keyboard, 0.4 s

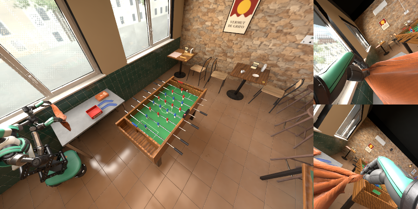R -1213 992 701, 42 77 49, 49 -64 59, 0, tips 11 46 124, 25 52 126, 3 52 127, -12 47 122, -27 49 109. L -1542 997 972, 39 77 50, -47 64 -61, 1, tips 15 -41 124, 21 -56 127, 6 -58 126, -13 -48 122, -28 -49 110. Base. Camera 1436, -4 74 67, 100 6 0

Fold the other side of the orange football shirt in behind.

L> x1 B -1 -2 0.0
